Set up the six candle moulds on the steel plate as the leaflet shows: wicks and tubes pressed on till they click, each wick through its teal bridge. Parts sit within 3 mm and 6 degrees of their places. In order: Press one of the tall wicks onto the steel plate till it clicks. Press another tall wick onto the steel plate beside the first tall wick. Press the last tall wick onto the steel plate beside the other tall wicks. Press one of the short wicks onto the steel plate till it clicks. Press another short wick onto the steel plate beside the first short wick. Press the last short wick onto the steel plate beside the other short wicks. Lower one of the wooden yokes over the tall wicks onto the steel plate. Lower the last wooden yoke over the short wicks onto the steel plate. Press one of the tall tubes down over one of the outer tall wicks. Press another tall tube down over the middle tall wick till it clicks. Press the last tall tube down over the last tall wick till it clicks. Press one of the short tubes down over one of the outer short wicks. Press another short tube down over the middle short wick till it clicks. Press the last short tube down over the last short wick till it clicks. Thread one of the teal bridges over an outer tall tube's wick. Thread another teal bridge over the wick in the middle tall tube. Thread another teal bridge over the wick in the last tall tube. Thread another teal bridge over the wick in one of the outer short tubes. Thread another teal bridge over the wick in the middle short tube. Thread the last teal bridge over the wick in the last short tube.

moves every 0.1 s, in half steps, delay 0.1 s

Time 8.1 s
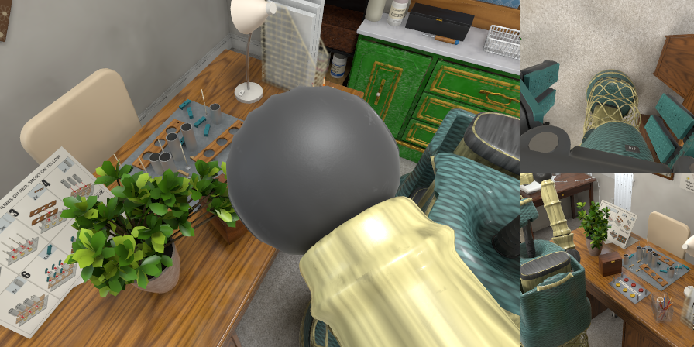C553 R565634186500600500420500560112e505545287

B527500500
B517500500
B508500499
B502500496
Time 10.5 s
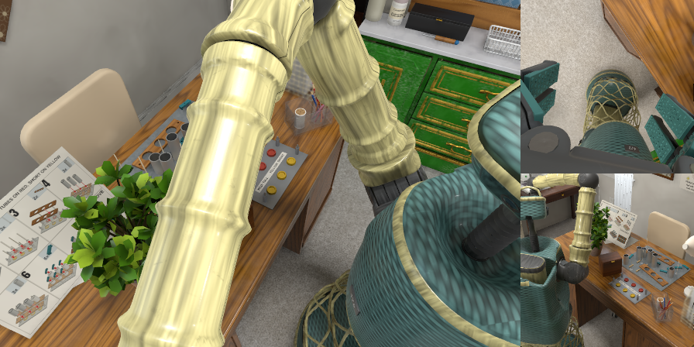C553 R474634248500600500491500600112e507545360

B500500431
B500500435
B500500441
B500500446
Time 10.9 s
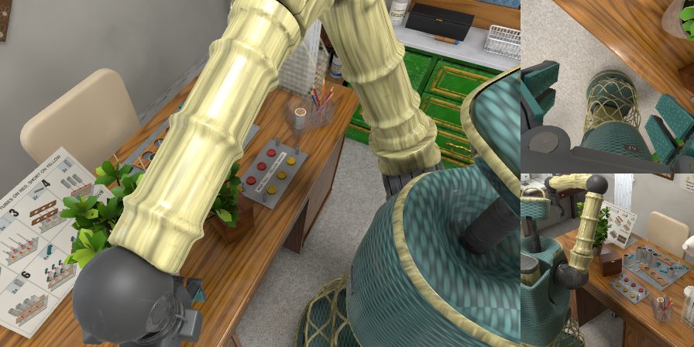C553 R463634278500600500515500599112e520545377

B500500452
R500500497 B500500460
B500500468
R500500497 B500500476
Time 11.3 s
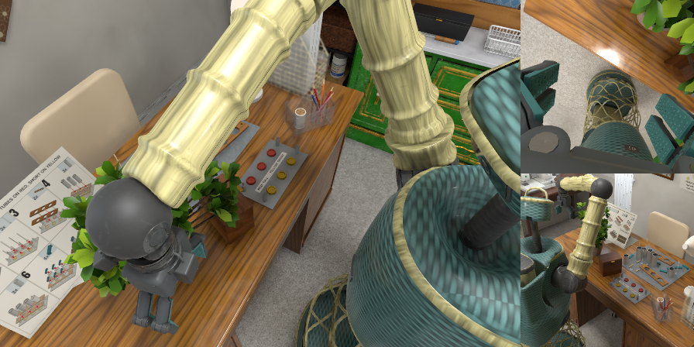C553 R460634296500600500528501596112e531545388

B500500483
R500500497 B500500491
R500500497
hold
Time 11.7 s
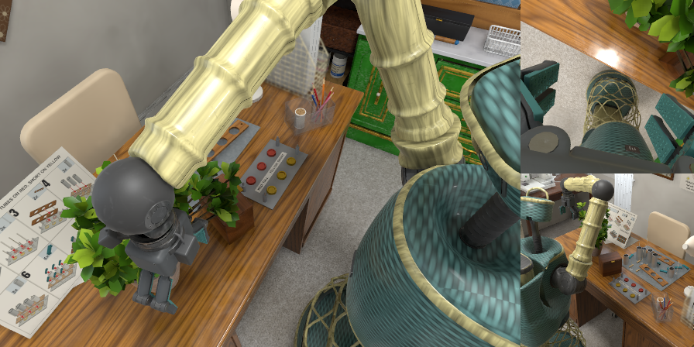C553 R460634302500600500532500595112e535545391

hold
hold
R511494512
R526490526500502500500
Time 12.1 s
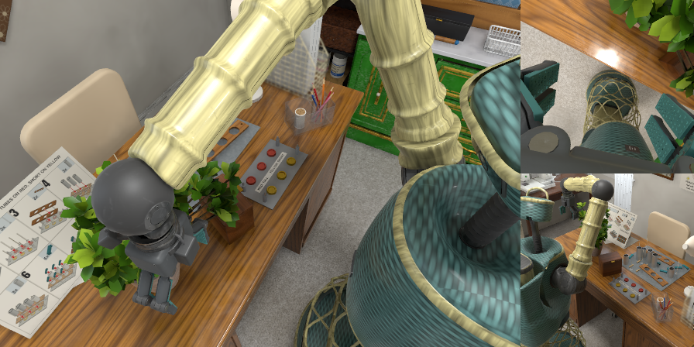C553 R460634302500600500532500595112e535545390

R547488550
R561488571500504500500e560490569
R562492585500504500500e566496581
R558494594500504500500e571500584
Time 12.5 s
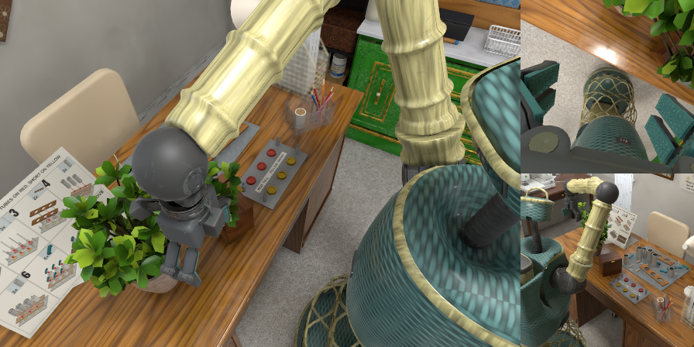C553 R471632314499600500534501594112e545543400

R551496599501506498500e554520602
R542496602501506498500e538536612
R529498608501504498500e543538603
R521498611501504498500e553534588
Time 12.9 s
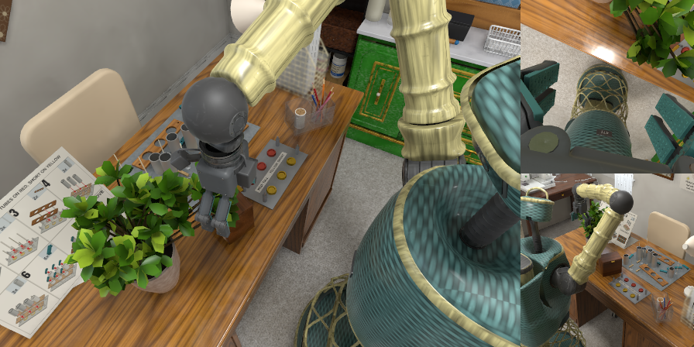C553 R481631336499600499538501593112e557547422

R514496611501506498500e553534578
R506498612e537550588
R496500612501504498500e521564593
R489502614501506498500e523558580
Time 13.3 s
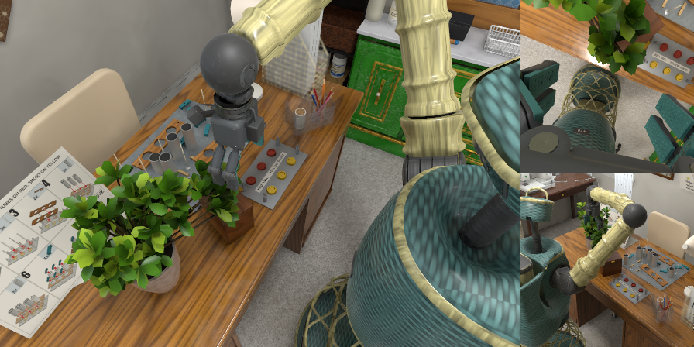C553 R484630356499600499540501592112e568556442

R486500611503506500500e530546562
R485498608503504500500e531542551
R480498609503504500500e529542546
R477500612503506500500e525540543
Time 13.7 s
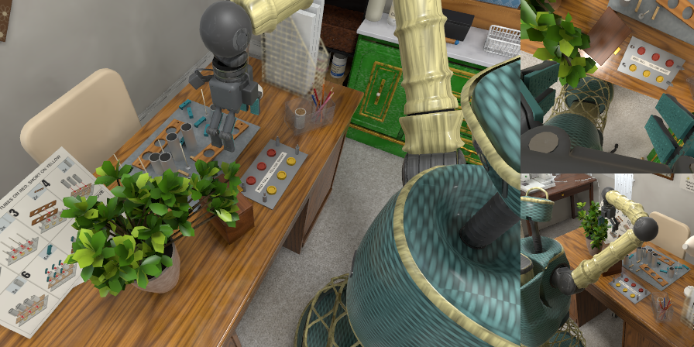C553 R481630384500600499544501590112e574567457

R476500611503506500500e521536537
R478500608503504500500e519536533
R477502609503504500500e519536531
R478502611503506500500e518534529
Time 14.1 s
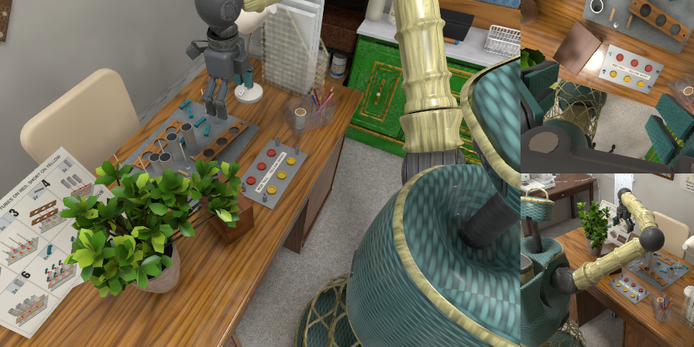C553 R476630405500600499546501589112e580576466

R482502613503506500500e519534528
R487504610503504500500e520534526
R493506602503504500500e520532523
R495506590502504501500e517528521
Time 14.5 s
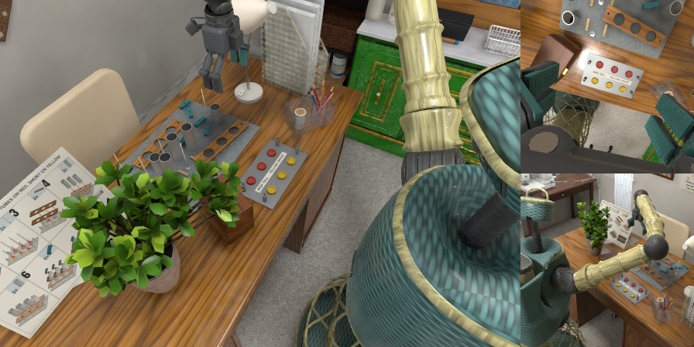C553 R473631432500600499550500587112e584584473

R499508566
R500508541503502500500
R501504518
hold
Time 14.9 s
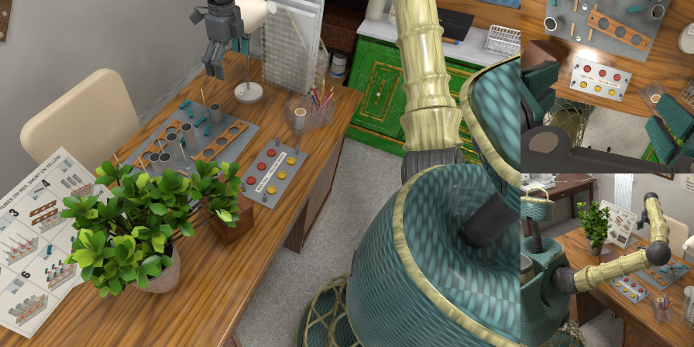C553 R473633444500600500551500586112e588589476

hold
hold
Re502490494
Re508468481
R498498496e511452467
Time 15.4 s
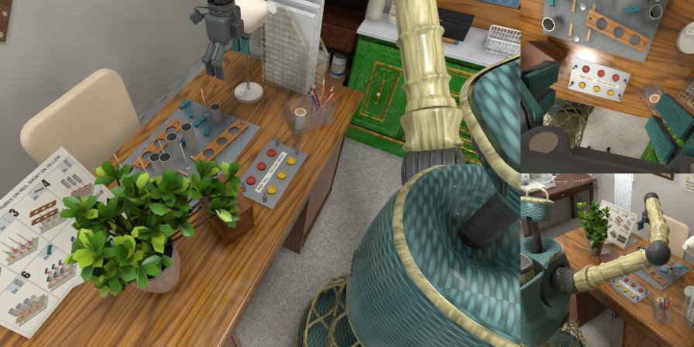C553 R473633445500600500551500586112e588588476

Re511444460
Re511444457
Re509444456
R502498501e510444455
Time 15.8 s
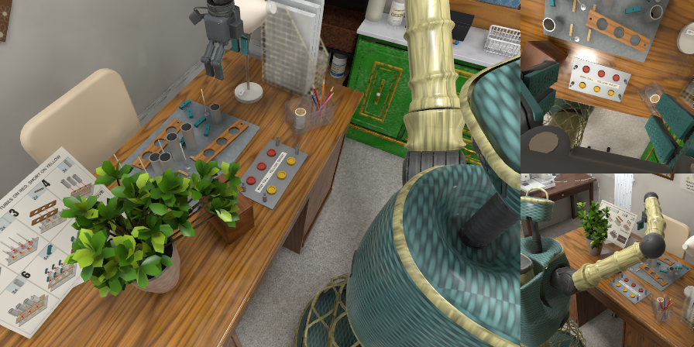C553 R472633444500600500551500586112e590577468

Re509444451
Re504444447
Re502446443
Re499446440
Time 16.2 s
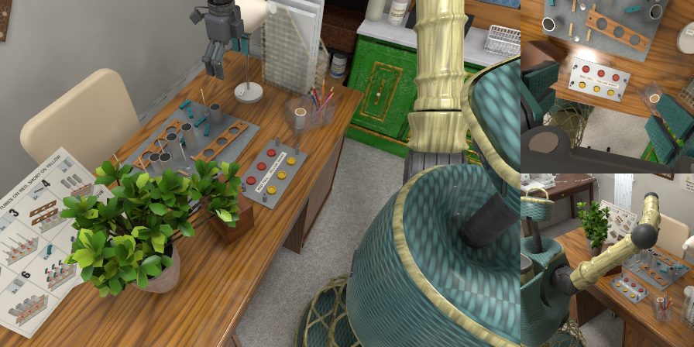C553 R473633444500600500551500586112e591565457

Re496448438
Re494450437
Re492456443
hold
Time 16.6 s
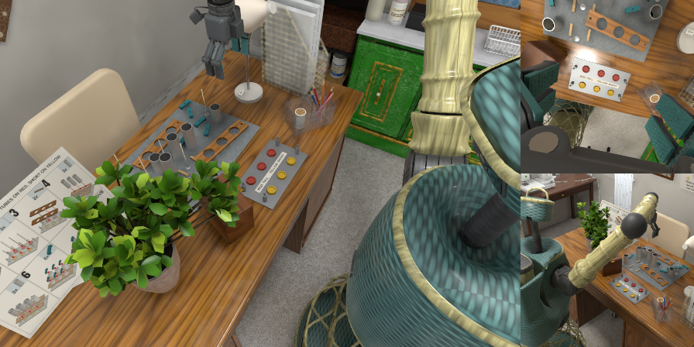C553 R472633444500600500551500586112e591554444

hold
hold
hold
hold
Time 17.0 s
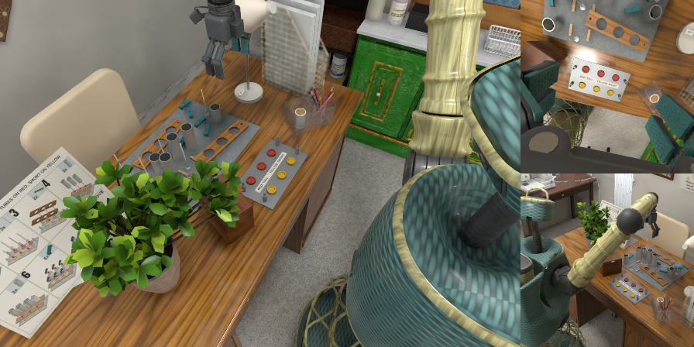C553 R473633445500600500551500586112e590551441

hold
hold
Re497490498
R500500497e496484499
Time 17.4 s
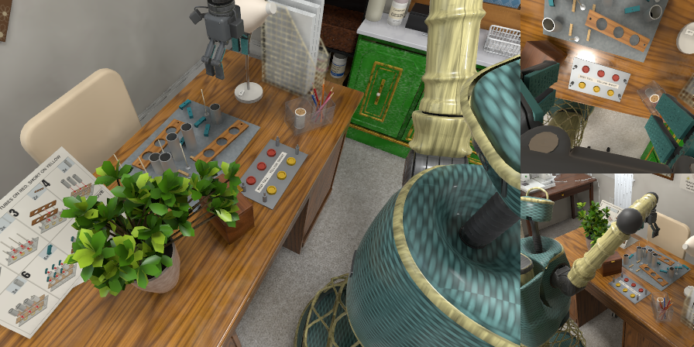C553 R472633444500600500551500586112e590551441

Re495480503
R500502500e495478506
Re494474508
Re494472508
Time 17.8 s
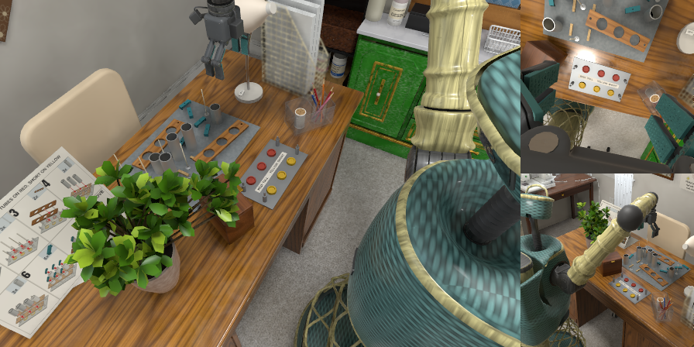C553 R472633444500600500551500586112e589547441

R501500498e494468508
Re491466508
Re490466510
Re490466510
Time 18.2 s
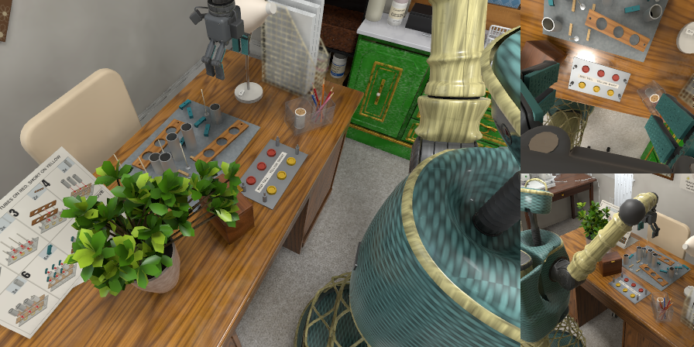C553 R473633445500600500551500586112e587540443

Re489466507
Re489466507
R501498498e489466507
Re489468507
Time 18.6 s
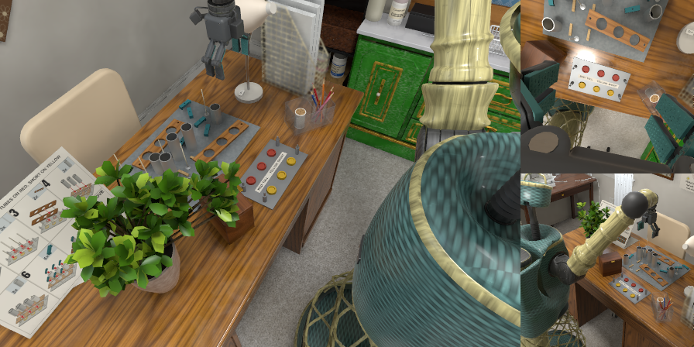C553 R472633444500600500551500586112e585533444

Re489474507
R498498499e491478505
Re493482502
R500498497e494486501
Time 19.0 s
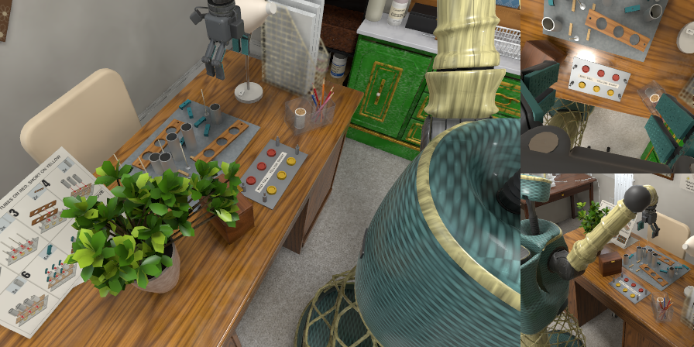C553 R472633445500600500551500586112e582527446

Re499492502
hold
hold
hold
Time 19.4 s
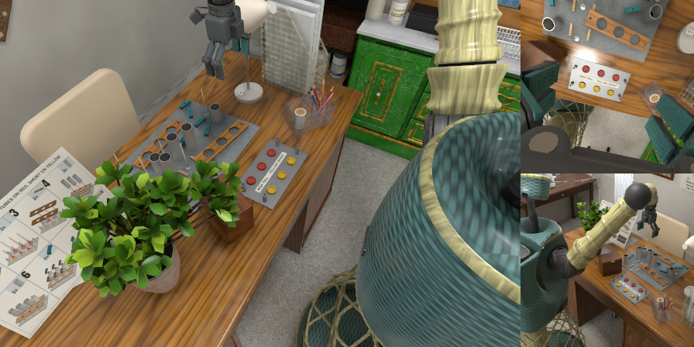C553 R473633444500600500551500586112e581525446

Re494488485
Re486472460
Re481464444
R501498498e479464440
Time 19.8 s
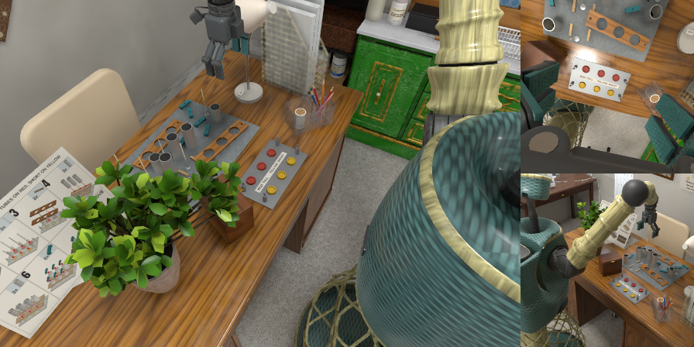C553 R472633444500600500551500586112e580522442

Re477464439
Re476466440
Re473470440
Re473474440
